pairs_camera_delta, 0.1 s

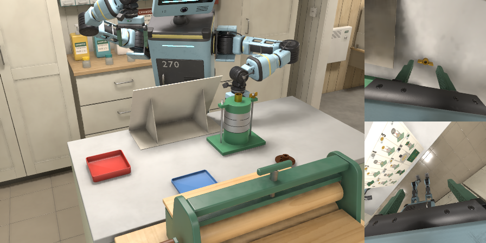R -226 -358 1600, 2 89 45, -98 -6 17, 110. L 267 -32 1721, 1 90 44, 91 -19 37, 58. Base. Camera 794, -2 -89 -45

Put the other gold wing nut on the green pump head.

R: position x=+0 y=+0 z=+0 | L: position x=+0 y=+0 z=+0 rotation rx=+0.1 ry=+0.5 rz=+0.2 | base forward=+0 left=+0 turn_left=+0.0
